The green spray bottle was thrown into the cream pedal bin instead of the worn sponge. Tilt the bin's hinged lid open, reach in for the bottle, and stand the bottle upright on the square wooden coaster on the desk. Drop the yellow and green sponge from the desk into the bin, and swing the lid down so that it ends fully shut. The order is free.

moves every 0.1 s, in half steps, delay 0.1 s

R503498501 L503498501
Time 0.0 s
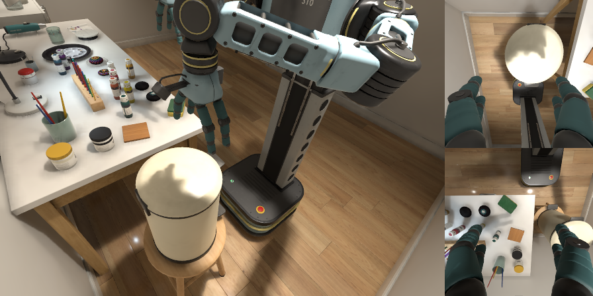C545 R467564443500600500563500422111t519434631i519566631m481566631r481434631e486492516 L495578344500600500437500578112t519566631i519434631m481434631r481566631e570540340

R501498504
R492498514499504503500
R481498533499508503500 L503500501
R466500558497512503500e502534555
R455504579495516504500e502556578
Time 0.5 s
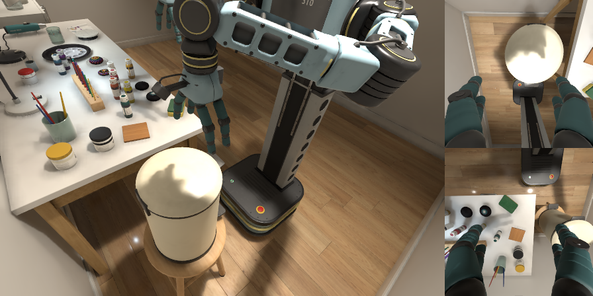C545 R466564445499600499561500421111t519434631i519566631m481566631r481434631e486493518 L495578343500600500437500578112t519566631i519434631m481434631r481566631e569540340

R455516594495518504500e500582594
R460532597494518502500e498606597
R473550587493514498500e493634588
R489568562492506497500e489652573
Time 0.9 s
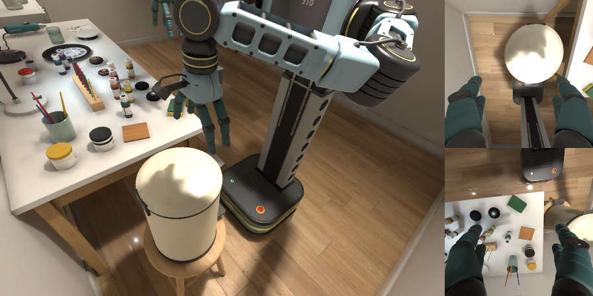C545 R458566458498600496554498416111t519434631i519566631m481566631r481434631e486505532 L495578344500600500437500578112t519566631i519434631m481434631r481566631e570540340

R507580525492496495500e477668541
R528584483492484497500e465678505 Le497500499
R543576443493472503500e454680464
R556560410493462509500e448668430
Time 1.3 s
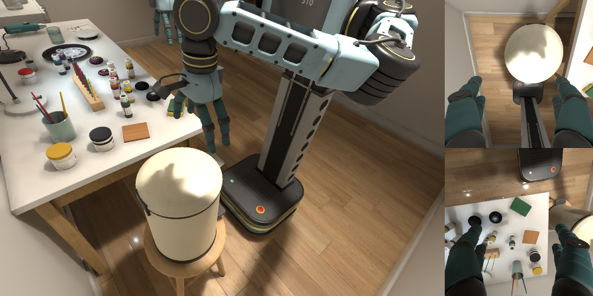C545 R457578465501600490553491416111t519434631i519566631m481566631r481434631e484530541 L494578344500600500437500578112t519566631i519434631m481434631r481566631e569540340

R563538386491456516500e444650399
R569514373491454521500e443616374
R568496376492454524500e448584370
R565482390493458526500e457554377
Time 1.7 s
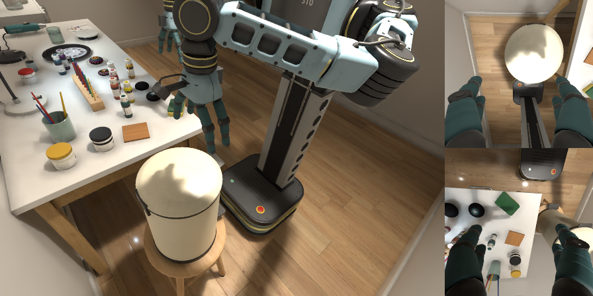C545 R466586449497599486571492430111t519434631i519566631m481566631r481434631e475555529 L494578344500600500437500578112t519566631i519434631m481434631r481566631e569540340

R558478410493464526500e468532393
R547478433493474522500
R531484458495484515500
R517490478 L503498501
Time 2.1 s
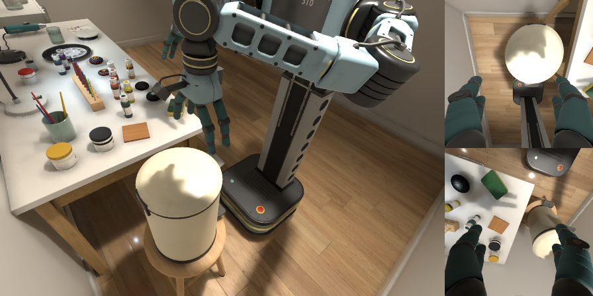C545 R474583433487597482584502446111t519434631i519566631m481566631r481434631e469562511 L495579343500600500437500578112t519566631i519434631m481434631r481566631e569540340

R508496493
hold
hold
hold
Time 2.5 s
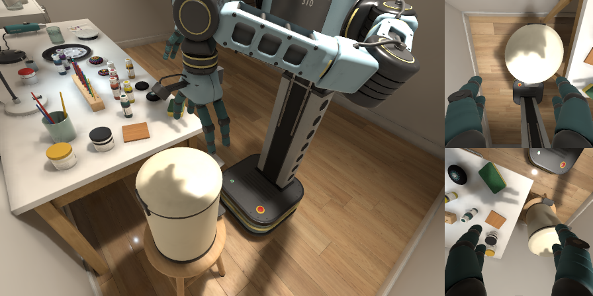C545 R476582430484597480586504449111t519434631i519566631m481566631r481434631e468563507 L495578344500600500437500578112t519566631i519434631m481434631r481566631e569540340

hold
R503498501
hold
R505498502
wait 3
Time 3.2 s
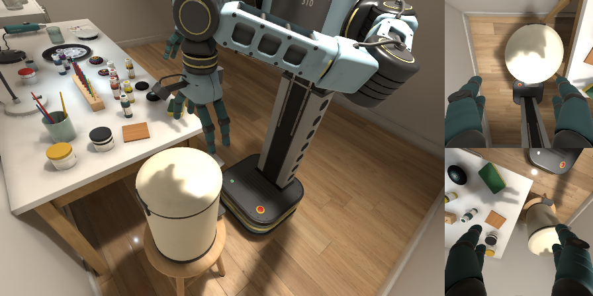C545 R477582430484597480586504449111t519434631i519566631m481566631r481434631e468563507 L495578344500600500437500578112t519566631i519434631m481434631r481566631e569540340

R502500499500498500500t500501500i500499500m500499500r500501500 L504498500
R506508489500494504500t500512500i500488500m500488500r500512500e497494497 L512498491
R513518478497488510500e495488491 L520498480
R527536458494476519500t500511500i500489500m500489500r500511500e492486479 L537500458
R539554440494466528500t500511499i500490499m500490499r500510499e493500464 L554500439
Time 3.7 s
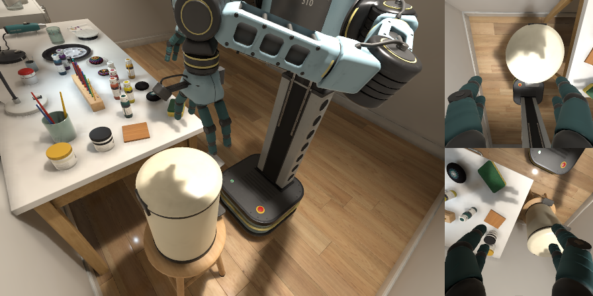C545 R477583429483596479587505451097t519444632i519557632m481557632r481443632e468562507 L496578342500600500437500578112t519566631i519434631m481434631r481566631e571540340

R551568425493456539500t500511500i500489500m500489500r500511500 L570500420
R560578417494450545500t500511500i500489500m500489500r500511500 L578498408
R566582415495448549500t500512500i500489500m500489500r500512500 L584500401
R569584416496448551500t500510500i500489500m500489500r500511500e513532411 L584498401
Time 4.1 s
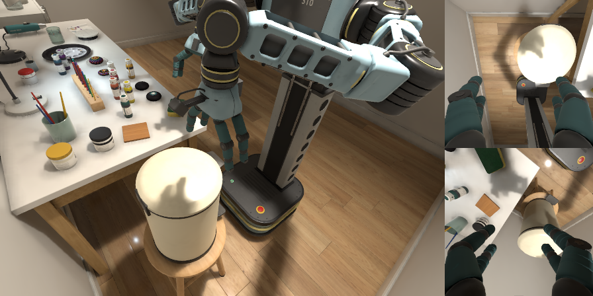C545 R483593418471592472593520469072t519457631i519545631m481545631r481455631e467564499 L505578331500600500437500578112t519566631i519434631m481434631r481566631e579541336

R571584417497448553500t500505500i500495500m500495500r500505500e508508398 L587500403
R572584419500450556500t500503500i500495500m500495500r500505500e506484382 L585498403
R570586420502452557500t500503499i500496499m500496499e514468362 L585500403
R568586420505454558500t500510499i500486498m500486498r500514498e531458345 L584498401
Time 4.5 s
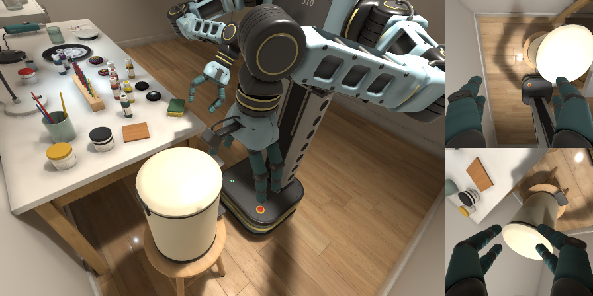C545 R493606404455581462588546495055t519465631i519537631m481537631r481464631e469567483 L518578315500600500437500578112t519566631i519434631m481434631r481566631e591541332

R567588423508456559500t500504499i500495499m500495499r500506499e552456334 L580498407
R565586424510460560500t500498501i500501501m500501501r500499500e579458331 L573498416
R560580428512464560500t500495501i500505501m500505501e600468342 L559498435
R554570434510468554500e610482368 L542498454
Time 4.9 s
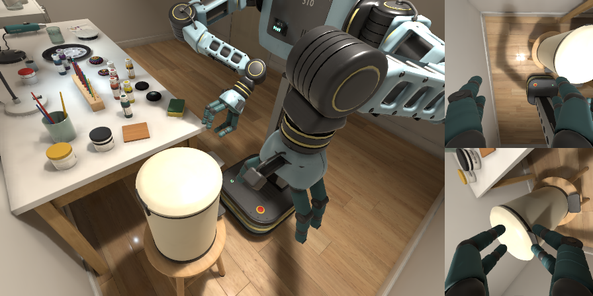C545 R503620390442566452568572517042t519471631i519529631m481529631r481471631e475561457 L530579299500600501437499578112t519566631i519434631m481434631r481566631e598540331

R543554449508476544500e597494405 L525498476
R531538464508482531500
R519522482505490518500
hold
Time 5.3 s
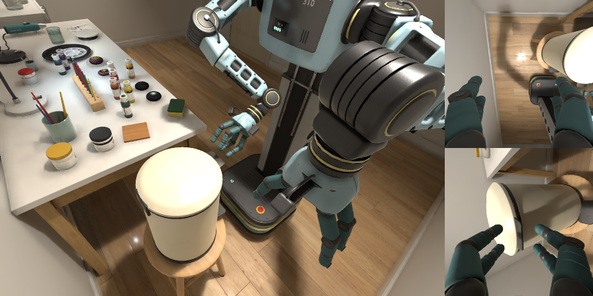C545 R510630381433551447542586529049t519467631i519533631m481533631r481467631e491559439 L536579293500600500437500578112t519566631i519434631m481434631r481566631e600540331

hold
R503500501
hold
hold
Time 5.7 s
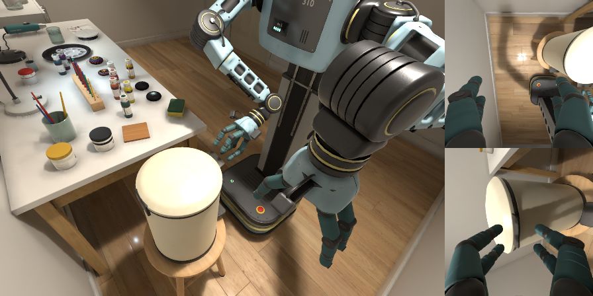C545 R512632379432550446539587531049t519467631i519533631m481533631r481467631e493560438 L536579293500600500437500578112t519566631i519434631m481434631r481566631e600540331

hold
hold
R498498505 L500496506
hold
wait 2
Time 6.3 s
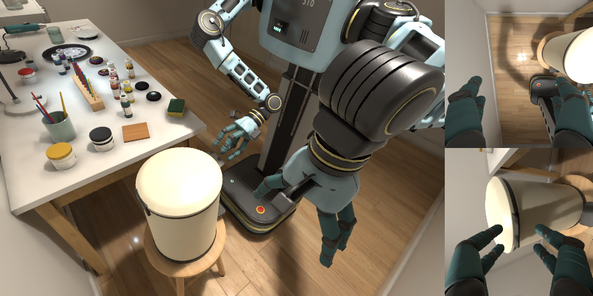C545 R511632379433550446539587531049t519467631i519533631m481533631r481467631e493560438 L536578293500600500437500578112t519566631i519434631m481434631r481566631e601540331

hold
R489500494
R477500485
R461498472
R450494465
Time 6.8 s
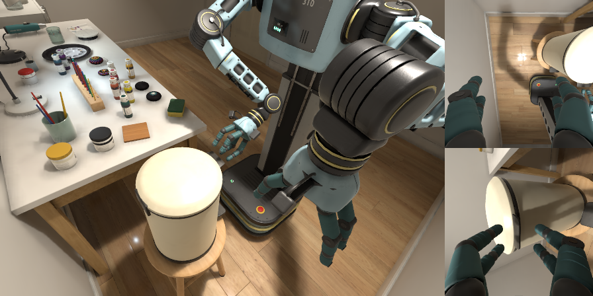C545 R510632379432550446539587531049t519467631i519533631m481533631r481467631e493560438 L536578293500600500437500578112t519566631i519434631m481434631r481566631e601540331

R456480470
R468460478501498497500
R480430486503496497500
R484400491504496494500
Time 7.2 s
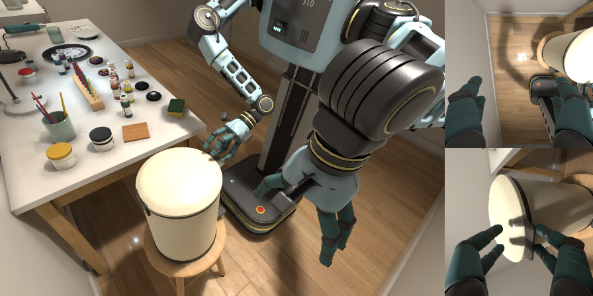C545 R503629373433550446539586532050t519467631i519533631m481533631r481467631e490557439 L536578293500600500437500578112t519566631i519434631m481434631r481566631e601540331

R482378487504494494500e458412518
R476368481506494493500
R467364474506494493500i500498500m500498500
R460366468506494493500
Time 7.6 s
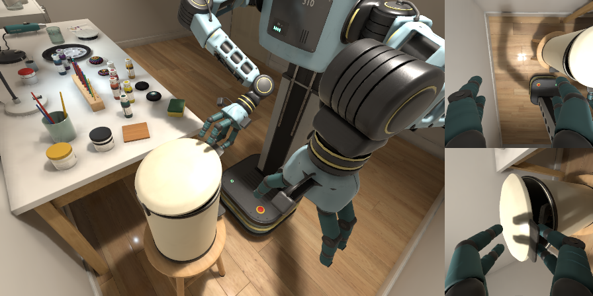C545 R500613371436554445541584535051t519467631i519534631m481534631r481467631e483544442 L536578293500600500437500578112t519566631i519434631m481434631r481566631e601539331

R451370461506494493500
R442376454506494493500
R434384446506494493500i500497499m500498499e482436532
R428390442506494493500
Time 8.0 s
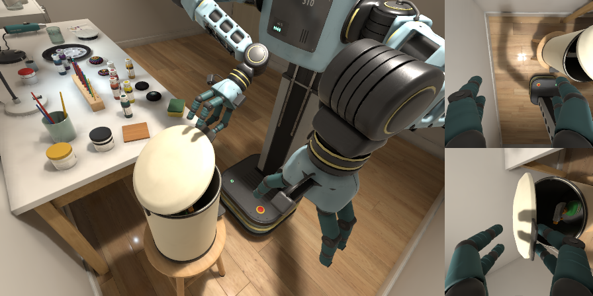C545 R493592365440559446543581540051t519467631i519534631m481533631r481467631e478532448 L536578293500600500437500578112t519566631i519434631m481434631r481566631e601539331

R420400436506494493500
R414408432506494493500
R408420426506492493500i500497500m500501501
R404430423506492493500
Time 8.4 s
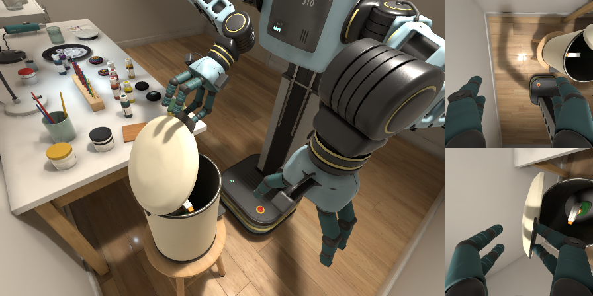C545 R481576355444564447545577545050t519467631i519534631m481532631r481467631e477525451 L536578293500600500437500578112t519566631i519434631m481434631r481566631e601539331

R401442420504492494500
R400452418504494494500i500497500
R405466425504494494500
R417478433504496494500
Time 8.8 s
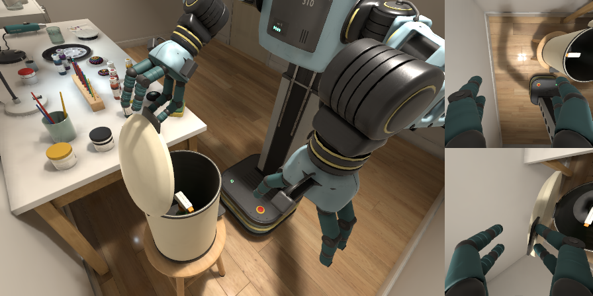C545 R465566342449568447547573550049t519467631i519533631m481533631r481467631e480525447 L536578293500600500437500578112t519566631i519434631m481434631r481566631e601539331

R436488450
R452496465502498499500
R472498483i500501500
hold
